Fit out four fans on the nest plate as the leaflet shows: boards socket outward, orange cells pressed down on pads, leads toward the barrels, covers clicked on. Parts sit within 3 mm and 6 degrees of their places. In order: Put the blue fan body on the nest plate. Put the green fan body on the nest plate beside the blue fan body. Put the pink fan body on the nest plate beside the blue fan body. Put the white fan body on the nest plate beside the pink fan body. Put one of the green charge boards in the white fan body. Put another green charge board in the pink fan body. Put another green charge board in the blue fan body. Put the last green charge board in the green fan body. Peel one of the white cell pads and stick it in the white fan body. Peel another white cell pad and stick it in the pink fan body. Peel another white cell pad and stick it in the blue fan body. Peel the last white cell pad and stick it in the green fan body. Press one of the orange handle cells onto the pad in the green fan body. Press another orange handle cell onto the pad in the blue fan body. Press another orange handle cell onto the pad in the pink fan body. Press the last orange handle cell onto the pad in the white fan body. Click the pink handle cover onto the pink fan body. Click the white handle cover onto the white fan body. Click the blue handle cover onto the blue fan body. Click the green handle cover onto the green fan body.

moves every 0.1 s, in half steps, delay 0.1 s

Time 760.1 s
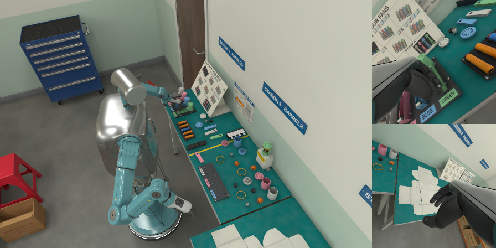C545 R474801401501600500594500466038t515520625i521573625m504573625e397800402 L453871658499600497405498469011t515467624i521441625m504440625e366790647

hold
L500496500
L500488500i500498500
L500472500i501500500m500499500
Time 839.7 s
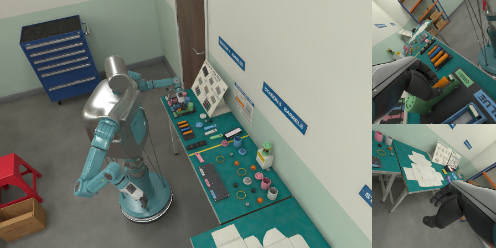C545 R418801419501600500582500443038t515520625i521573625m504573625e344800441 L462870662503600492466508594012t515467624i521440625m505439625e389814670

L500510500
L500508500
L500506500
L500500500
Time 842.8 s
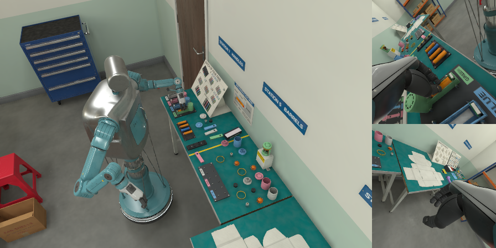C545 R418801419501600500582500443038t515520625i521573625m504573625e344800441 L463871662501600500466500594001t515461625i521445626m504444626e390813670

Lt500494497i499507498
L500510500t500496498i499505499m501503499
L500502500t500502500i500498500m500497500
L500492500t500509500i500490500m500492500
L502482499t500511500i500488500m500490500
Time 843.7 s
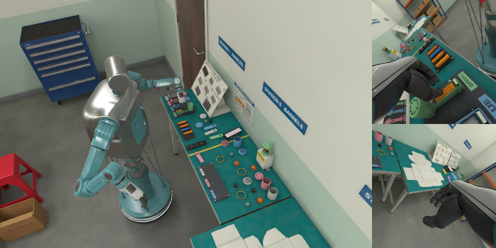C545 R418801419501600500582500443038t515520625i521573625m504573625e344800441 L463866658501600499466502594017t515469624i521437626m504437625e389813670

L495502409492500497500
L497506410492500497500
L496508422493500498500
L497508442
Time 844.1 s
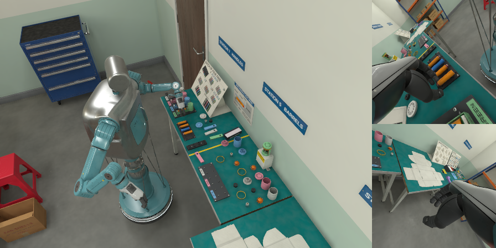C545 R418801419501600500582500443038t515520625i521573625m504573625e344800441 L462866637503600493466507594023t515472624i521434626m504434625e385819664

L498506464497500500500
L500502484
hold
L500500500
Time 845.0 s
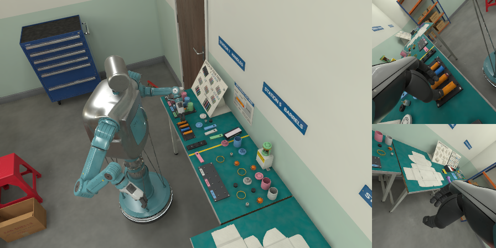C545 R418801419501600500582500443038t515520625i521573625m504573625e344800441 L462871631503600492466509594023t515472624i521434626m504434625e385821661

L499530498
L499526498
L500518500
L500508500
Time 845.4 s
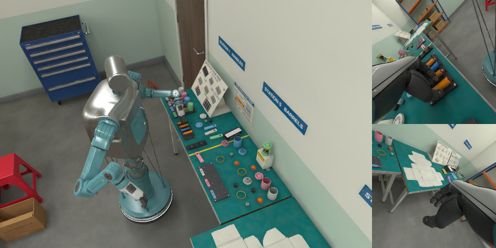C545 R418801419501600500582500443038t515520625i521573625m504573625e344800441 L462877631503600492466509594023t515472624i521434626m504434625e385822659

hold
hold
L500500500500502500500t500495500i500506500m500504500
hold
Lt500495500i500506499m500504500
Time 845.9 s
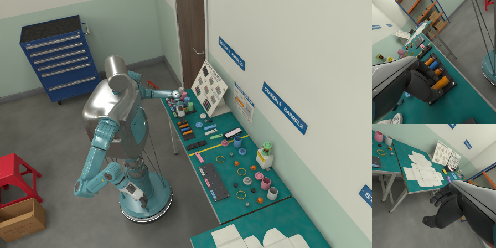C545 R418801419501600500582500443038t515520625i521573625m504573625e344800441 L462878631503600492466509594019t515470624i521437626m504436625e386822659

Lt500501500i500504499m500505500
Li500501500
Lt500499500i500501500m500499500
Lt501492498i500504499m500500499
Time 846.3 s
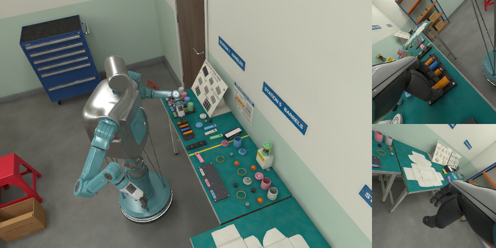C545 R418801419501600500582500443038t515520625i521573625m504573625e344800441 L462878630503600492467509594016t515471624i521439626m504439626e386822659

Lt501486496i499508497m500502498
Lt501483495i499510496m500505498
Lt501485495i499510496
L500494500t502486496
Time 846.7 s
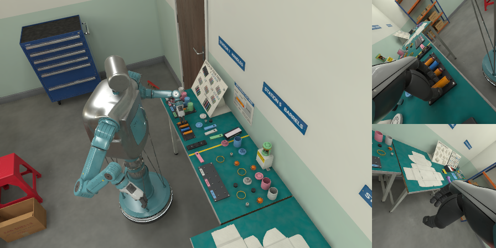C545 R418801419501600500582500443038t515520625i521573625m504573625e344800441 L462878631503600492467509594013t515467624i521440625m504439625e386822659

L500482500
L499468508i500510497e494496505
L497456521
L495456546
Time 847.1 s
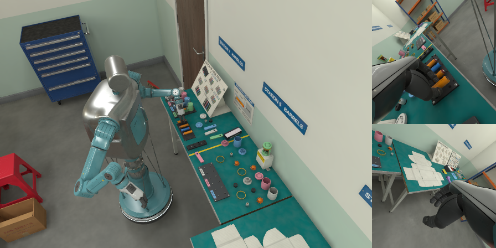C545 R418801419501600500582500443038t515520625i521573625m504573625e344800441 L461871633503600492467509594013t515467624i521440625m504439625e385821661

L493464575
L489478594500498500500
L489488600
L490494601
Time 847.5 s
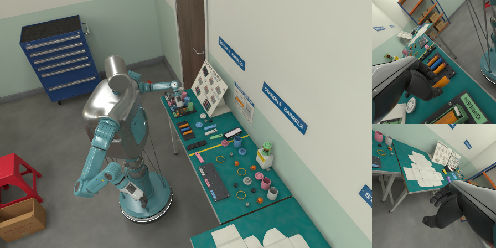C545 R418801419501600500582500443038t515520625i521573625m504573625e344800441 L459866648503600492466509594013t515467624i521440625m504439625e384816666

L490496601
L490500601
L490504599
L491510582
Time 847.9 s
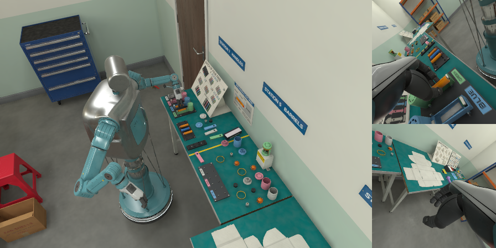C545 R418801419501600500582500443038t515520625i521573625m504573625e344800441 L457866670504600491466510593013t515467624i521440625m504439625e385811672

L495518552
L497518527
hold
L500502503
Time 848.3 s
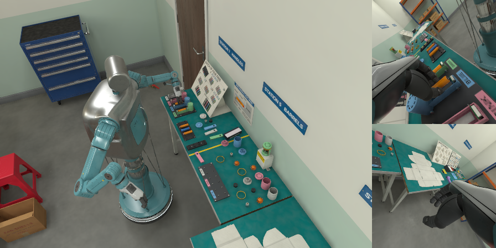C545 R418801419501600500582500443038t515520625i521573625m504573625e344800441 L456869680503600491466510593013t515467624i521440625m504439625e390808675

hold
hold
L500502500
L500506497500498500500
L500510497500496500500
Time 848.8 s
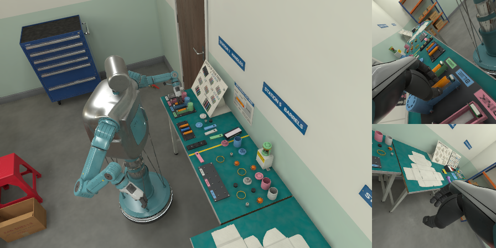C545 R418801419501600500582500443038t515520625i521573625m504573625e344800441 L456869680503600492466509593013t515467624i521440625m504439625e390808675

L500510500
L500510500
L500510500
L500508500
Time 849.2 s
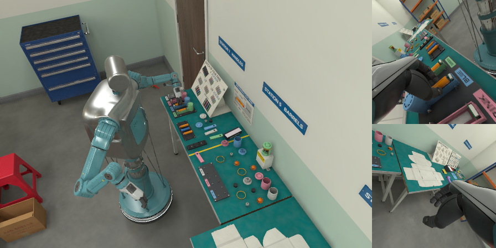C545 R418801419501600500582500443038t515520625i521573625m504573625e344800441 L456871680503600492464509593013t515467624i521440625m504439625e390809674

L500500500
hold
hold
hold
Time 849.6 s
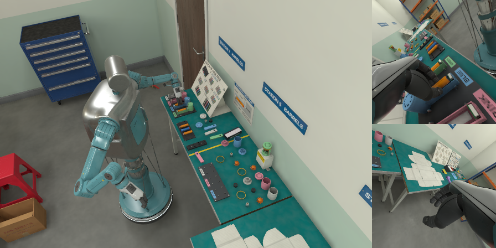C545 R418801419501600500582500443038t515520625i521573625m504573625e344800441 L456871680503600492464509593013t515467624i521440625m504439625e390809674

hold
L500500500
Lt501490497i499508497m500504499
Lt500497499i500503499m500501499
Lt500501500i500499500m500499500
Lt500501500m500498500
Lt500501500i500498500m500498500
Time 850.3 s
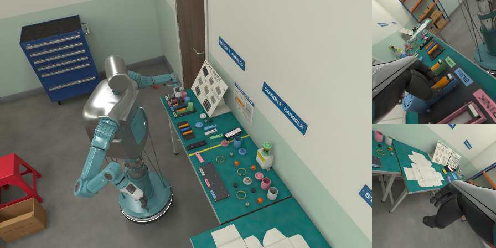C545 R418801419501600500582500443038t515520625i521573625m504573625e344800441 L456871680503600492464509593015t515469624i521439626m504438625e390809674

Lt500502500i500497500m500497500
Lt500503500
Lt500503500
L500500500503500500500t500498500i500503500m500502500
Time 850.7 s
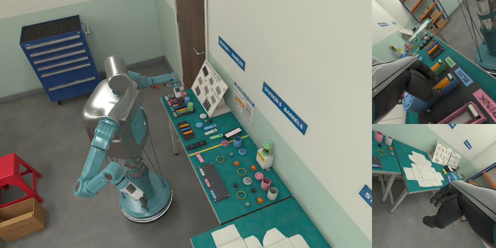C545 R418801419501600500582500443038t515520625i521573625m504573625e344800441 L456871680503600492464509593020t515471624i521436625m504435625e390809674

L503492500510502502500t500495500i500505500m500504500
L504486499515504505500i500505500m500504500
L502490499511502506500t500496500i500506500m500504500
L500498500t500497500i500506500m500504500
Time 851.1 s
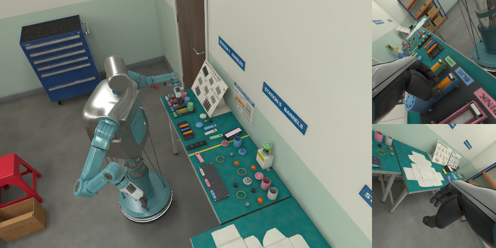C545 R418801419501600500582500443038t515520625i521573625m504573625e344800441 L456870680501600499466501594012t515467624i521441626m504439625e389808675

L500504500t500497500i500506499m500504500
L500504500t500497500i500506499m500505500
L500506500t500497500i500504500m500505500
L498510501t500496500m500505500
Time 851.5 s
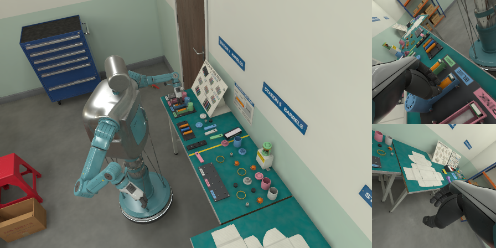C545 R418801419501600500582500443038t515520625i521573625m504573625e344800441 L456870680500600500465500594002t515463624i521448625m504444625e390808675

L498514501t500496500i500498500m500499500
L498516504t500499499i500501499m500501499
L498516504t501495498i499505498m500503498
hold
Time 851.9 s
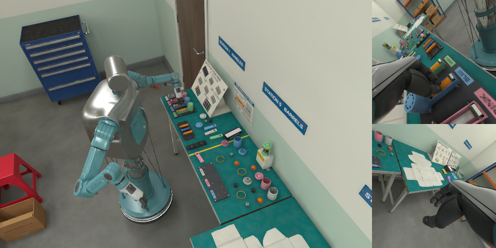C545 R418801419501600500582500443038t515520625i521573625m504573625e344800441 L457871680500600499465501594000t515461624i521447625m504444626e390808675

hold
Lm500503499
Lt500496499i500503499m500502499
L500506503t500499500i500501500m500501500
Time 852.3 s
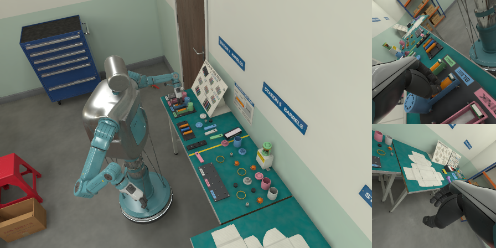C545 R418801419501600500582500443038t515520625i521573625m504573625e344800441 L457871680500600499465501594000t515461624i521448625m504445625e390808675

L500498500t500501500i500499500m500499500
L500486497t500502500i500498500m500498500
L501478489t500500499i500500499m500499500
L506476461t500503500i500495500m500498500
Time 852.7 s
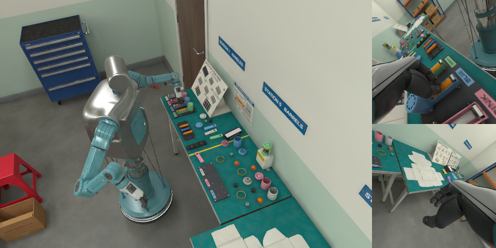C545 R418801419501600500582500443038t515520625i521573625m504573625e344800441 L457868679500600500465500594002t515462624i521447625m504443625e389808675

L509482431499500498500t500509501i500489500m500493500
L513490412496500498500t500511501i500487501m500490500
L514496403493500498500t500508500
L516500399t500504500i500495500
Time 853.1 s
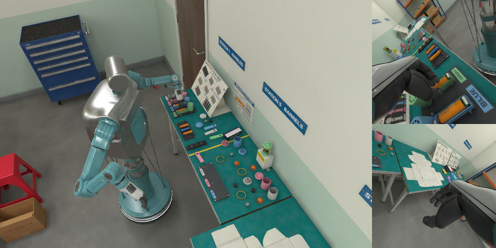C545 R418801419501600500582500443038t515520625i521573625m504573625e344800441 L459865661501600498465502594021t515472624i521436626m504435625e386811672

L516502399495500497500t500501500
L516504399495500497500
L514506400493502498500
L514504400
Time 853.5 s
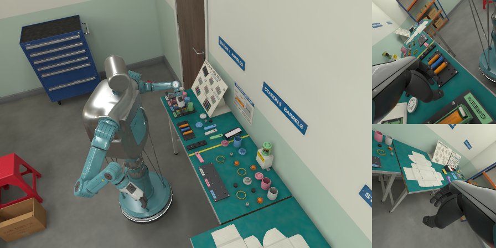C545 R418801419501600500582500443038t515520625i521573625m504573625e344800441 L463866642502600495466505594024t515473624i521434625m504433625e386816668

L513506404496500498500
L511506421496500498500
L510504444
L505504472
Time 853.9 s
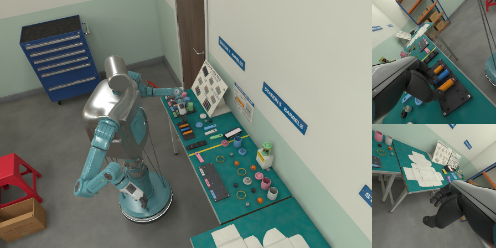C545 R418801419501600500582500443038t515520625i521573625m504573625e344800441 L465867624503600492466508594024t515473624i521434625m504433625e389821661

L501502492
hold
hold
L501518502
L501534502499498498500
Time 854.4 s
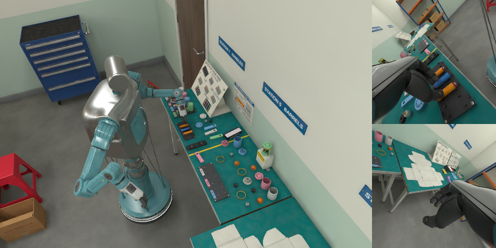C545 R418801419501600500582500443038t515520625i521573625m504573625e344800441 L466868622503600492466509594024t515473624i521434625m504433625e390822660

L500536500
L498532501500500500500
L500528500
L500522500
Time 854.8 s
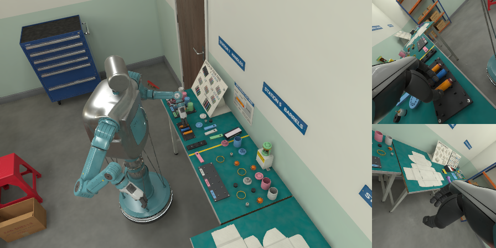C545 R418801419501600500582500443038t515520625i521573625m504573625e344800441 L466875622503600491466509594024t515473624i521434625m504433625e390823658

L500512500
hold
hold
Lt500497500i500502500m500503500
Lt500495500i500505500m500505500
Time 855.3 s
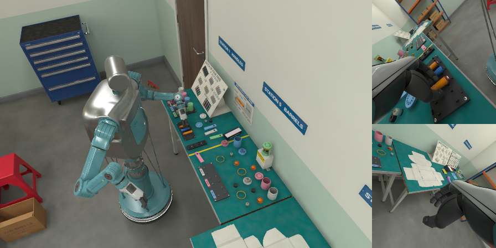C545 R418801419501600500582500443038t515520625i521573625m504573625e344800441 L466878622503600492466509594024t515473624i521434625m504434625e390824657

Lm500505500
Lt500496500i500505500m500505500
Lt500499500i500505500m500505500
Li500501500m500501500
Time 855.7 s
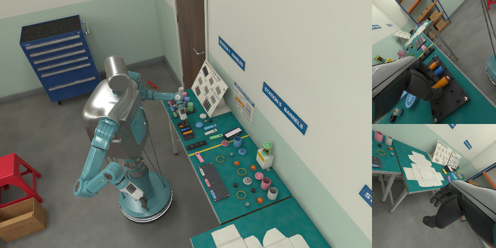C545 R418801419501600500582500443038t515520625i521573625m504573625e344800441 L466877622503600492466509594015t515469625i521439626m504439626e390824657

Lt501493498i500503498m501502498
Lt501487496i500507497m501503498
Lt501484495i500509497m500505498
L500488500m500505498e497502497
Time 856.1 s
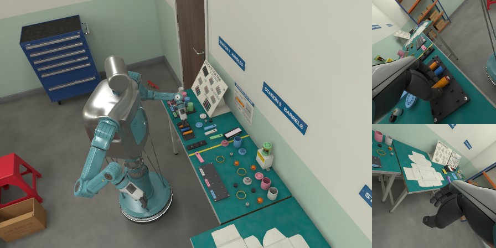C545 R418801419501600500582500443038t515520625i521573625m504573625e344800441 L466877622503600492466509594013t515467624i521440625m504439625e390824657

L500474500500498500500i499509497m500506498
L498466507500484500500
L496466517500470500500
L492472528500464500500i500509497
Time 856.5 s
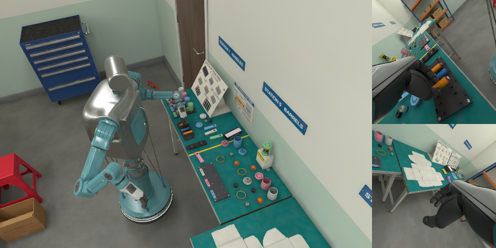C545 R418801419501600500582500443038t515520625i521573625m504573625e344800441 L466872623504600492459509591012t515467624i521440625m504439625e388823658

L492476536500464500500
L493484532500464500500
L495492525500462500500
L496496522500462500500
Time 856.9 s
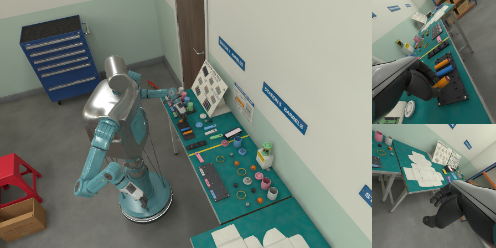C545 R418801419501600500582500443038t515520625i521573625m504573625e344800441 L464868629506600493436509576012t515467624i521440625m504439625e379823657

L496496522500462500500
L496496522500462500500e469510464
L496496522500462500500e470512460
L494496524500462500500
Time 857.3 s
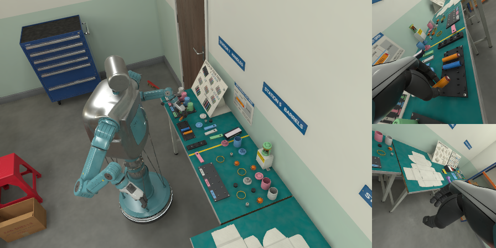C545 R418801419501600500582500443038t515520625i521573625m504573625e344800441 L463867634508600495417509555012t515467624i521440625m504439625e371824651

L494496526500462500500
L495496528500462500500
L494498529500462500500e479504470
L492498531501462502500e478496490
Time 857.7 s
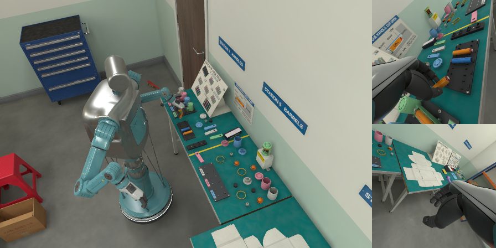C545 R418801419501600500582500443038t515520625i521573625m504573625e344800441 L462866640509600497405509529012t515467624i521440625m504439625e366826643

L493500532501462502500e479490503
L493500532502462499500e480488507
L492500533502462499500e483490504
L493498535500462500500e487494503
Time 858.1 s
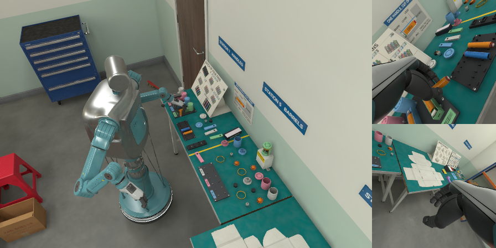C545 R418801419501600500582500443038t515520625i521573625m504573625e344800441 L460866648509600500400509498012t515467624i521440625m504439625e360824643

L493498535500462500500e493494504
L493500535500462500500t502486495m500506497e494496502
L493500535500462500500e499502493
L492498536500462500500e501504492
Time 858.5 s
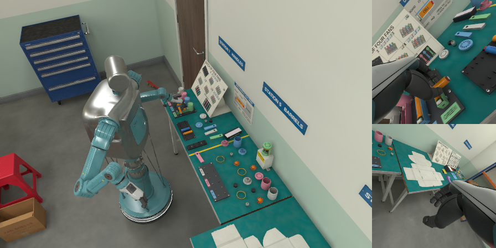C545 R418801419501600500582500443038t515520625i521573625m504573625e344800441 L459866655509600502404509473012t515467624i521440625m504440625e359823643

L495498536500462500500e503502500
L495500536501462502500e507504499
L495500536501462502500e510504499
L493498535500462500500e511506498
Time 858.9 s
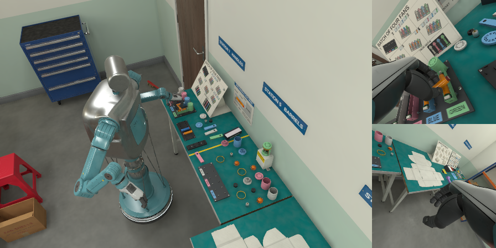C545 R418801419501600500582500443038t515520625i521573625m504573625e344800441 L457866664507600504417508444012t516467624i521440625m504440625e361824642

L493498535500462500500e513506502
L492500536501462502500e515506503
L495500536503462500500e520512493
L495500534502462499500e525514489
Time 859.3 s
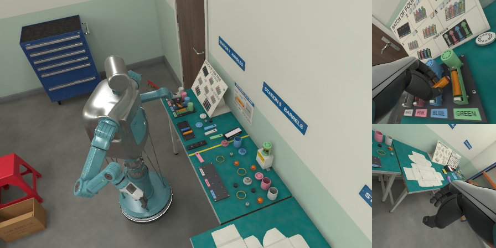C545 R418801419501600500582500443038t515520625i521573625m504573625e344800441 L456865671506600506433508426012t516467624i521440625m504440625e363825643

L493500532500462500500e524508503
L495498534500462500500e528508502
L495498534500462500500e533514490
L494500529501462502500e537516484
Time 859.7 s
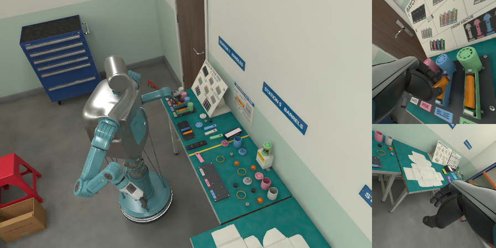C545 R418801419501600500582500443038t515520625i521573625m504573625e344800441 L454865678505600507457509410012t516467624i521440625m504440625e368827642

L494500526501462502500
L495502528500462500500
L497502527500462500500e540508497
L497500524500462500500e541506504
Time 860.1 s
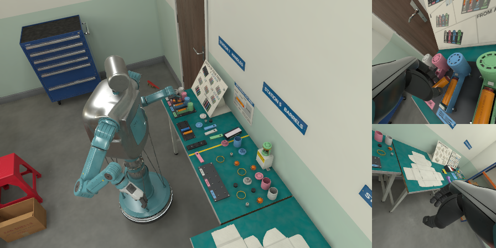C545 R418801419501600500582500443038t515520625i521573625m504573625e344800441 L453866685502600508488508401012t516467624i521440625m504440625e378831639

L497500524501462502500
L496500522501462502500
L496500522500464500500
L495502528500468500500
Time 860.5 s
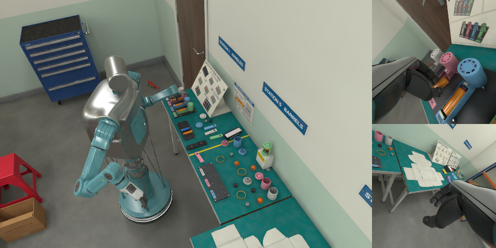C545 R418801419501600500582500443038t515520625i521573625m504573625e344800441 L452866689499600509512509401012t516467624i521440625m504440625e385832638

L493506535500474500500
L495514536500478500500
L495520531500482500500
L496512517
